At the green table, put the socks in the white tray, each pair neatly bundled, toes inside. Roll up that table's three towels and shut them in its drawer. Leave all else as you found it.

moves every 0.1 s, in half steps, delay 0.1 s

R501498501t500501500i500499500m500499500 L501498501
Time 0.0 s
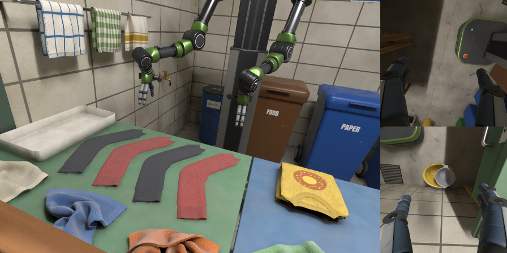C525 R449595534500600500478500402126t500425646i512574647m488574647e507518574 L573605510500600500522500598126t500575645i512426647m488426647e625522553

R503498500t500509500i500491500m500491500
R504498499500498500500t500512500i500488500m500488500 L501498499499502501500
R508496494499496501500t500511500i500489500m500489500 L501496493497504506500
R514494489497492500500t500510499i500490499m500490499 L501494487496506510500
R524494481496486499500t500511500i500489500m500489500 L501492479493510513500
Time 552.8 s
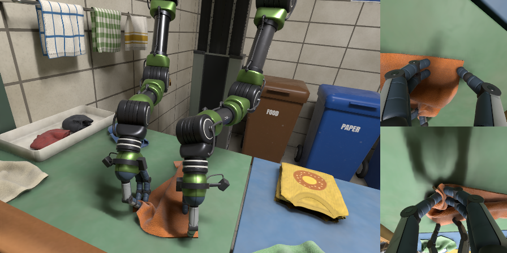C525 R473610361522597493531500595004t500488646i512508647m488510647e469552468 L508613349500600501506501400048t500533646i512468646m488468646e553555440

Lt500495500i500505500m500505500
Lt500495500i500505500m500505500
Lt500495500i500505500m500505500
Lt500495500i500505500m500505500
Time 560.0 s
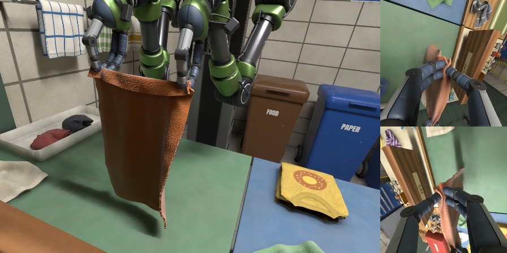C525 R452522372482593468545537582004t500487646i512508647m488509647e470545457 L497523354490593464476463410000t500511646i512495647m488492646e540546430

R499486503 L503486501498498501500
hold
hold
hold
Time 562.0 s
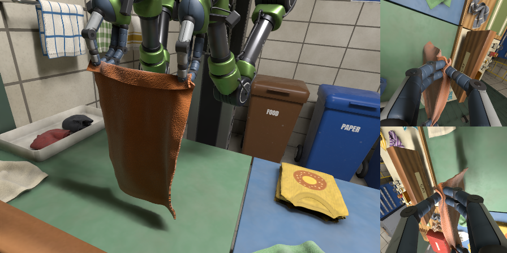C525 R452522372482593467545537581004t500487646i512508647m488509647e470545457 L497522354490593464477462410000t500511646i512495647m488492646e540546430

R509554518504500498500 L508554516
R513564529505500497500 L512564528506500499500
R519564551507500496500 L521564550508500498500
R529558573509498495500 L530558572510502497500
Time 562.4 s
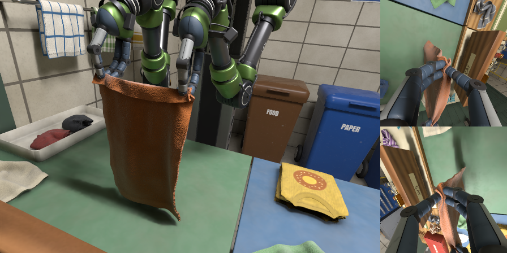C525 R454531376484594470545534582004t500487646i512508647m488509647e471550464 L499531358491594467476465409000t500511646i512495647m488492646e544551436

R538548600509496495500 L540548599510504497500
R545542618509494495500 L547542617510506497500
R548544624509494495500 L550544623510506497500
R546550620511494494500 L549550621512504496500
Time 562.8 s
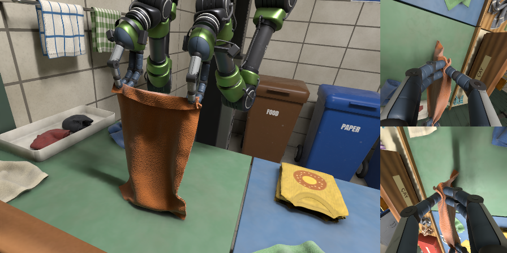C525 R460538392487595473544530585004t500488646i512508647m488509647e473556478 L505539375491595471473470408000t500511646i512495647m488492646e552557448

R544562612512496494500 L546562611513504495500
R542572607513496495500 L543572606513504495500
R540580603513496495500 L541580601513504495500
R538586600513496495500 L540586599513504495500
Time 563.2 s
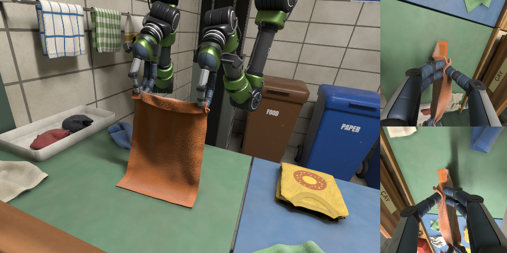C525 R467549410490597479542523588004t500488646i512508647m488510647e473561496 L512549392493597478471477407000t500511645i512495647m488492646e564562462

R536588596512496494500 L538588595513504495500
R536592592512494494500 L538592591513506495500
R534594588512494494500 L536594587513506495500
R532598585512492494500 L535598585513508495500
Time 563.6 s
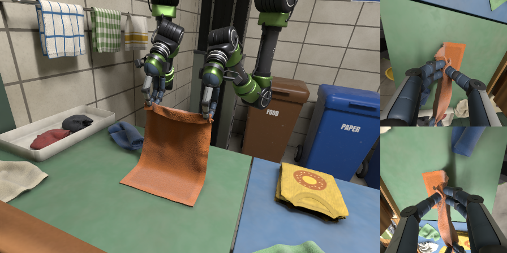C525 R473563425493599485541516590004t500488646i512508647m488510647e470562516 L518564407495599485468484407000t500510645i512495647m488492646e581562477

R532600583513492495500 L533600582513508495500
R531604581515492494500 L532604580513506495500
R532606580515494494500 L531604578515504494500
R531606578514498493500 L531606578515504494500
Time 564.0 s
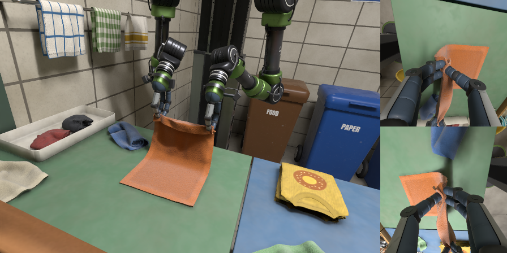C525 R478580438497600493537508592004t500488646i512508647m488510647e464560534 L523580420497600492464492407000t500510645i512495647m488492646e596558487

R530606575514500493500 L531604574515502494500
R528602571514500493500 L530602570515502494500
R525594566515500494500 L527594565513500495500
R520584557513500495500 L524584555513500495500
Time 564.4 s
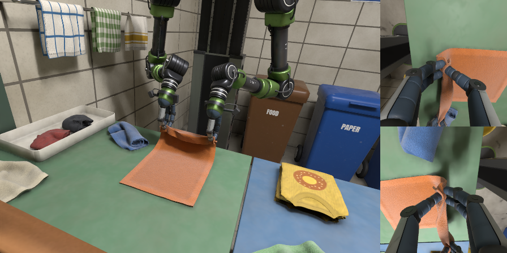C525 R483596449500600501537499593004t500488646i512508647m488510647e458556544 L528597432500600500463501407000t500510645i512494647m488492647e608554491

R517568545511500494500 L518568544510500497500
R513552534 L515552533508500498500
R509536522505500497500 L509534522505500497500
R506522515 L505520513
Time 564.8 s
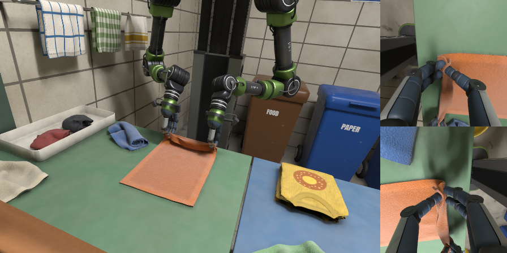C525 R486606456502600505537494593004t500488645i512508647m488510647e454554547 L531606438502600505463506407000t500510645i512494647m488492647e613552491

L502510508502500499500
hold
hold
hold
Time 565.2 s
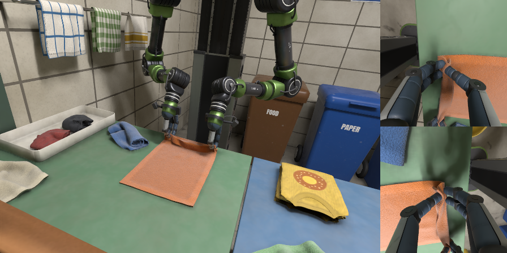C525 R486607456502600506537493592003t500489645i512508647m488510647e454554547 L531608439503600506463507407000t500510645i512494647m488492647e613551490

R500500500504498498500 L502500499504500498500
R499500498507498496500 L501500497508500498500
R498502496517500494500 L499500494517500494500
R495502494527500491500 L498502492526500489500
R494504492536500486500 L499502489536500486500
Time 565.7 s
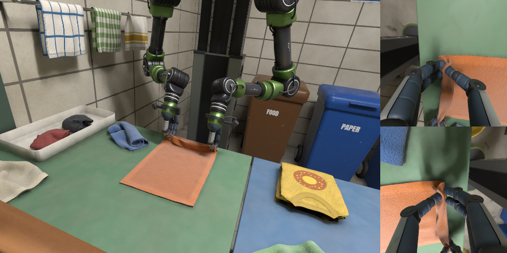C525 R486607456505599512537488592003t500489645i512509647m488510647e458555545 L531608439505599512464512408000t500510645i512494647m488492647e608553491

R492504488541500483500 L498504488541500483500
R494504488543500482500 L497504486543500482500
R493502486544500482500 L497502486544500482500
R493502486544500482500 L497502486545500483500
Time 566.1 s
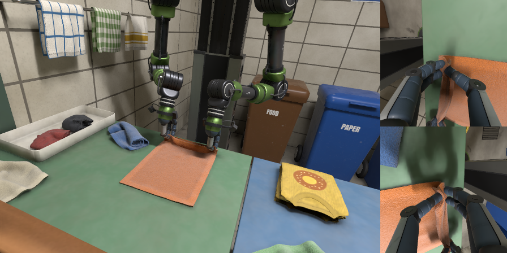C525 R485608455513593533535464587003t500489645i512509648m488510648e466560534 L531608437513594533466535413000t500509645i512494647m488491647e594559488

R491502487545500483500 L496504484545502483500
R491504487545498483500 L495504482545502483500
R489506483544498484500 L494506480543502482500
R489508479541500483500 L493506479541500483500
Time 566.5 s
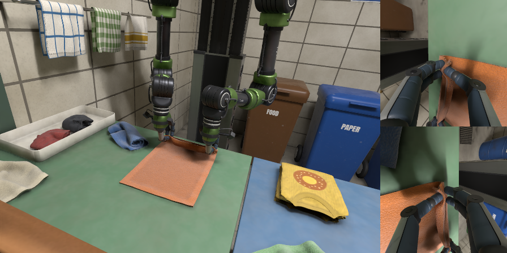C525 R484608453522581555530441575003t500490645i512509648m488511648e470562519 L530609435522581555470559425000t500509645i512494647m488491647e581562479

R488508477536500486500 L493508477535500484500
R490506480528500488500 L493506479528500488500
R494504488519500493500 L494504485518500491500
hold
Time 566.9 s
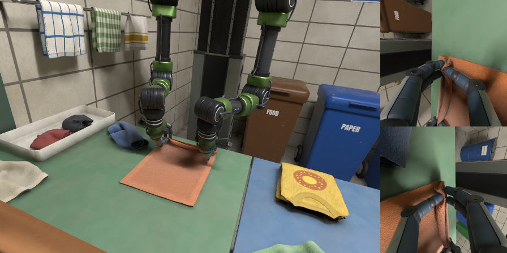C525 R483609450528566569524425562003t500490644i512509648m488511648e471562508 L529610432527567569475575438000t500508644i512494647m488491647e573562470

L502502499504500498500
hold
hold
hold
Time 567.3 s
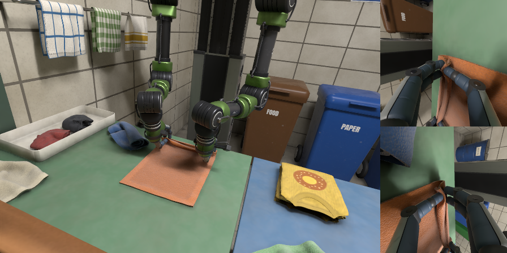C525 R482609449529564571523423560002t500490644i512509648m488511648e471562506 L528610431528564571476577441000t500508644i512494647m488491647e572562469

hold
R499502498495500503500 L499500498494500501500
R498502496488500506500 L498502496487500505500
R499504494476500510500 L497504495475500508500
R498504492465500516500 L497504495466500513500
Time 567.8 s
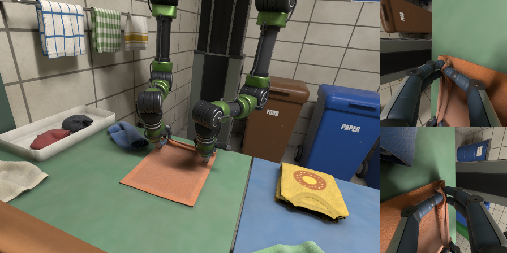C525 R482610448528567569525426562003t500490644i512509648m488511648e471562508 L528610431527567569475574438000t500508644i512494647m488491647e573562470

R497504495460500518500 L497504495458500515500
R498504496456500518500 L497504495455500517500
R498504496456500518500 L498504496453500518500
R499504498456500518500 L499504498456500518500
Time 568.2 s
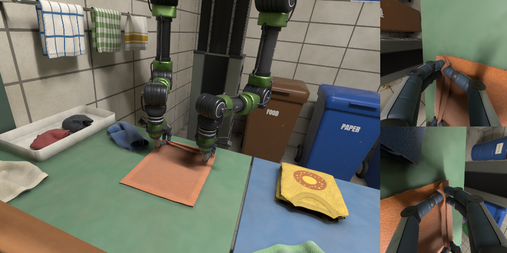C525 R482611447521582553530443576003t500490645i512509648m488511648e470562518 L527611429521582553469557424000t500509645i512494647m488491647e580562478

R499504498463500515500 L500502500463500515500
R500502500471500513500 L500502500472500510500
R498502501481500507500 L500502500481500507500
hold
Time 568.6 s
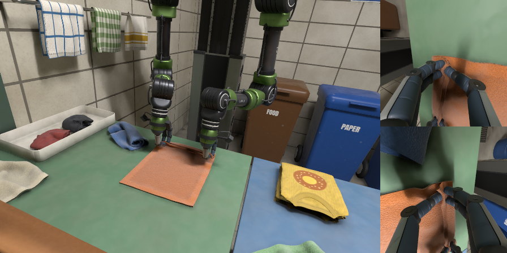C525 R482611446514592536534461586003t500489645i512509647m488510647e469561527 L527612428514592536466539414000t500509645i512494647m488491647e587561484

hold
hold
hold
R503500505 L503500505
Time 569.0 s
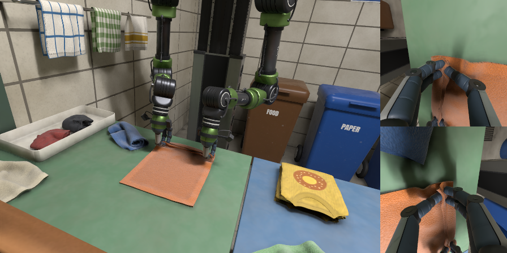C525 R481611446514593534534464587003t500489645i512508647m488510647e469561527 L527612428513593533465536413000t500509645i512494647m488491647e588560484

R503500510496500502500 L506500511497500499500
R504498512495500503500 L506498512494500501500
R504496512493500504500 L506496511
L504496507495500503500
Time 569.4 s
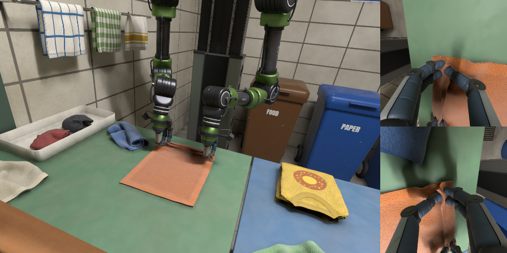C525 R482611447513594532535466587003t500489645i512508647m488510647e468561530 L527611429513594532465534413000t500509645i512494647m488491647e589560485

hold
hold
hold
L501500497496500500500i500509496
L498498492492500502500t500494497i500505497m500505497
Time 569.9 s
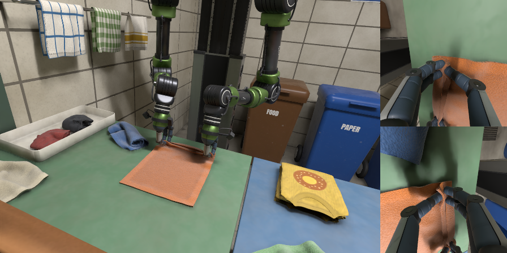C525 R482611447512594530535467588003t500489645i512508647m488510647e468560531 L527611430512595530465533412000t500509645i512494647m488491647e590560486

L496498488487500505500t500501499i500497499m500499499
L495498487483500506500t500506501i500492500m500494500
L495496487478500509500t500507501i500491500
L496494488472500512500t500506501i500492500m500495500
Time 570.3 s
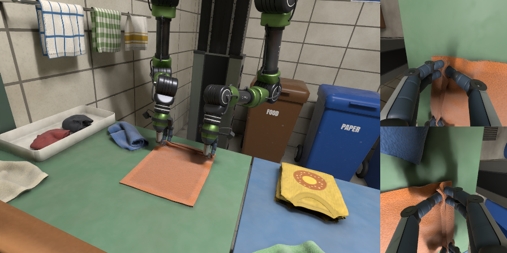C525 R482611447512594530535467588003t500489645i512508647m488510647e468560531 L527611428510597524464526410007t500513645i512490647m488487647e593559487

R501500502 L498494492468500512500t500503500i500496500
L497494495468500512500i500499500m500498500
L499496498476500510500t500499500
hold
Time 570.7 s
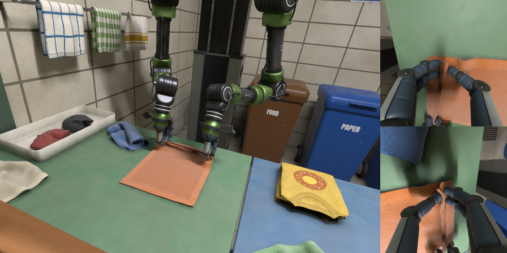C525 R482611448512594530535467588003t500489645i512508647m488510647e468560531 L526610426503600508463508407016t500517646i512485647m488483647e600556490

Lm500501500
hold
hold
Lm500502500
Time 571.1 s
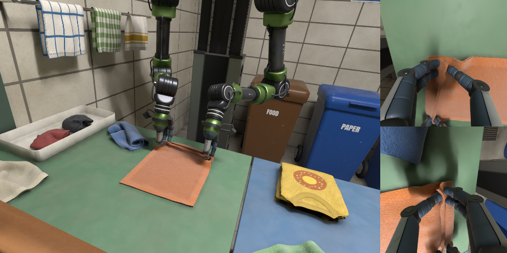C525 R482611448512594530535467588003t500489645i512508647m488510647e468560531 L526610425501600504463504407014t500516646i512485646m488484647e601556491

hold
hold
L500502500
hold
hold
Lm500502500
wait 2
L503490501498500501500m500501499
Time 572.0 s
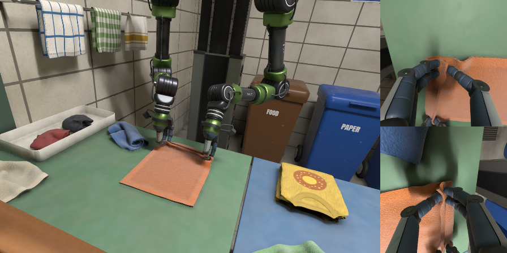C525 R482611448512594530535467588003t500489645i512508647m488510647e468560531 L526610425501600504463504407014t500516646i512485646m488485647e601556491

L505482504496500502500
L509474509492500502500
L511474517492500502500
L516476526490500503500m500499500
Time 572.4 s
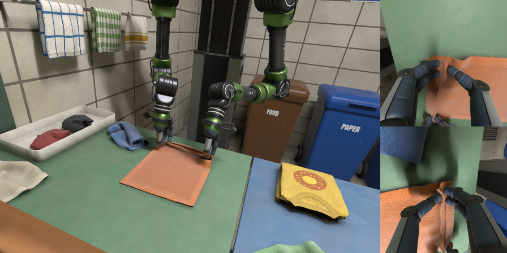C525 R482611447512594530535467588003t500489645i512508647m488510647e468560531 L527608426501600501463501407013t500516646i512485646m488486646e604555492

L519482533491500505500
L518490536488500506500
L514496531487500505500
L508500520488500504500
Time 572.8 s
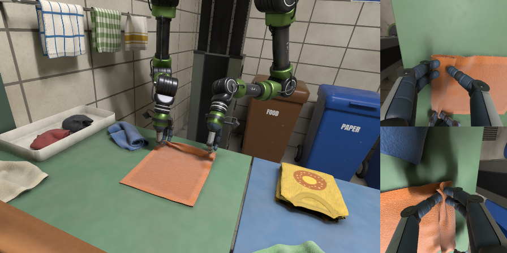C525 R482611448512594530535467588003t500489645i512508647m488510647e468560531 L529605431498600495463495407014t500516646i512485647m488485646e613551492

hold
hold
hold
hold
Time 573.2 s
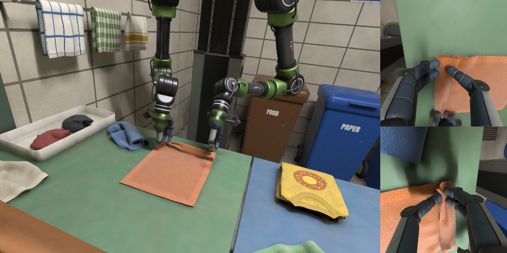C525 R482611448512594530535467588003t500489645i512508647m488510647e468560531 L530605432497600491463491408014t500516646i512485647m488485646e616550491

L505506509495500503500t500504500i500496500m500496500
L506512517489500506500t500509500i500491500m500491500
L507522514488500504500
L505530509495500503500
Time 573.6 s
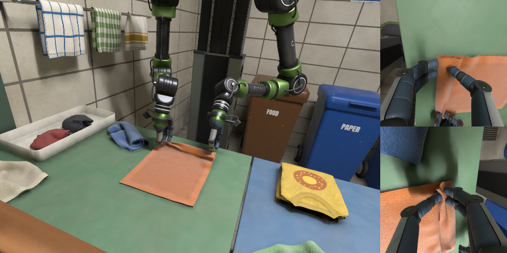C525 R482611448512594530535467588003t500489645i512508647m488510647e468560531 L531607434495599487463486408027t500523646i512478647m488479646e620548489

L501534502504500498500
L497532499510500497500
L497522499
hold
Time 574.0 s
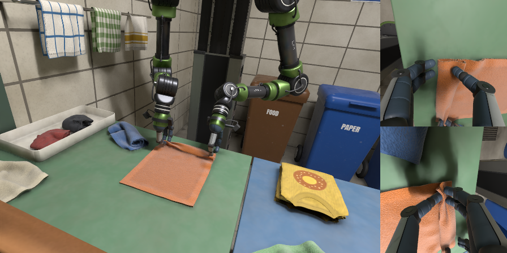C525 R482611448512594530535467588003t500489645i512508647m488510647e468560531 L531612434496599490463489408032t500525646i512476647m488476646e618549490

hold
Lt500501500
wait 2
L499500498t500495500i500505500m500504500
L497500495502500499500
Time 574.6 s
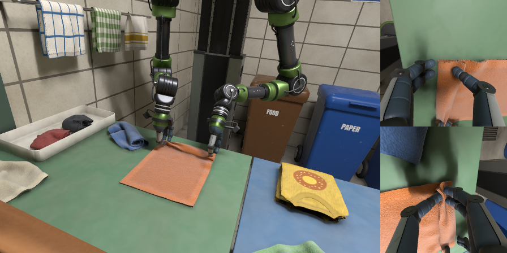C525 R482611448512594530535467588003t500489645i512508647m488510647e468560531 L531612434496599491463490408032t500525645i512476647m488476646e618549490

L497498495t500495500i500505500m500504500
L498498496t500495500i500505500m500504500
L499498498502500499500t500495500i500505500m500504500
L499498498t500495500i500505500m500504500
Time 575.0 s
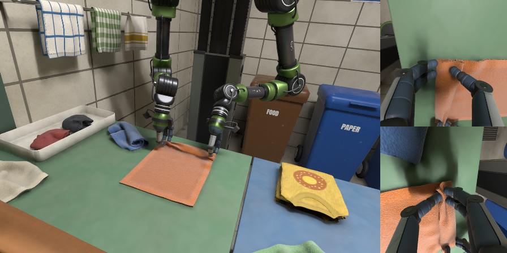C525 R482611448512594530535467588003t500489645i512508647m488510647e468560531 L530612433496600491463491407021t500519646i512482647m488481646e616549491

L499498498504500498500t500495500i500505500m500504500
L499498498505500497500t500495500i500505500m500504500
L499498498507500496500t500495500i500505500m500504500
L498498496507500496500t500494500i500506500m500504500
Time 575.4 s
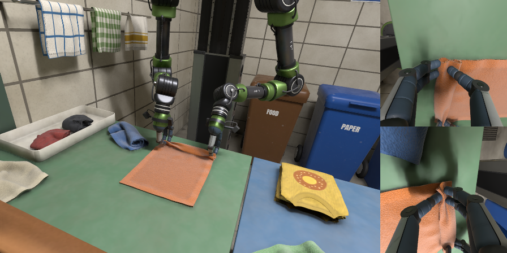C525 R482611448512594530535467588003t500489645i512508647m488510647e468560531 L530612433497600493463493407011t500514646i512487647m488486646e615550492

L499498498507500496500t500494500i500506500m500504500
L497498499507500496500t500494500i500506500m500505501
Lt500494499i500506499m500505500
Lt500494499i500507499m500505500
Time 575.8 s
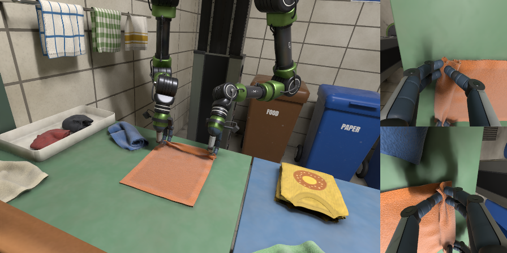C525 R482611448512594530535467588003t500489645i512508647m488510647e468560531 L530611432499600497463497407001t500509646i512492648m488490647e612551492

Lt500495499i500507499m500506499
Lt500498499i500507499m500507499
Li500503498m500507499
Lm500508499
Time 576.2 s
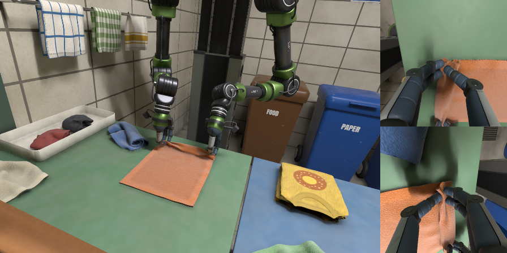C525 R482611448512594530535467588003t500489645i512508647m488510647e468560531 L530611433500600498463498407000t500509647i512494649m488493648e612551492

Lt500493497i500506497m500504498
Lt500489495i500510496m500506496
Lt500485493i500512495m500509494
R499500498496500502500t500510496i500492496m500491496 Li500512495m500510495
R498498492492500502500t500503498i500499498m500497498
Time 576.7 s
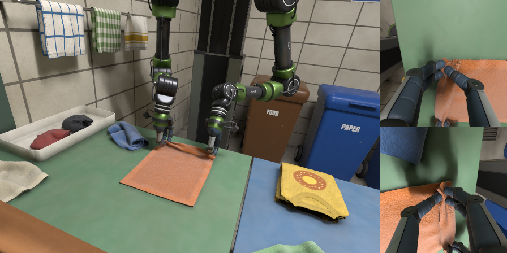C525 R482611447512595530535468588003t500489645i512508647m488510647e468560531 L530611432500600498463498407000t500509646i512495647m488494647e612551492

R498496488483500506500t500496500i500505499m500503499
R497494486472500510500t500495500i500506499m500504499
R496492488463500515500t500495500i500506500m500504499
R495490491459500517500m500504500
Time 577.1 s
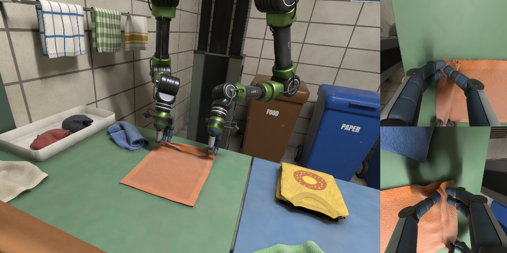C525 R482610445507598518536481591012t500484645i512514646m488514646e466559535 L530611432500600498463498407000t500509646i512495647m488494647e612551492

R496484497466500513500t500499500i500501500m500501500
R497476504476500510500
R501474511483500506500t500503499i500497499m500497499
R504476516487500505500t500507497i500495498m500495498
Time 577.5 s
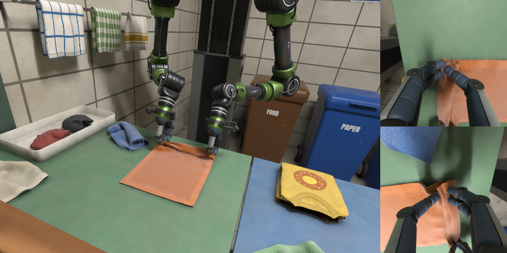C525 R481607445501600502537498593014t500484645i512515646m488515646e461557542 L530611433500600498463498407000t500509646i512495647m488494647e612551492

R506484524488500504500t500500501i500500501m500500501
R508488529487500505500t500498501m500502501
R509494531488500504500
R509496527488500504500i500501500m500501500
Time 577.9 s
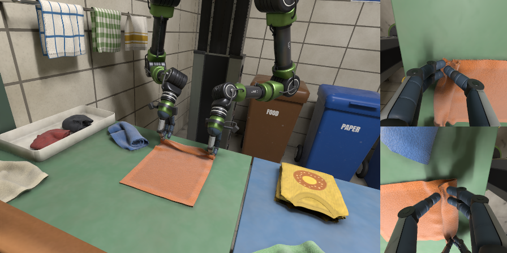C525 R482605449498600495537505593013t500484645i512515647m488515647e455554547 L530611433500600498463498407000t500509646i512495647m488494647e612551492

R506498520
R504498512496500502500
hold
hold
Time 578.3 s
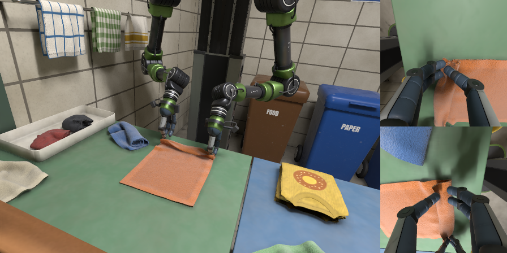C525 R483604451497600492537509592014t500484645i512515647m488515646e452553549 L530611433500600498463498407000t500509646i512495647m488494647e612551492

hold
R500500500
hold
R499502498
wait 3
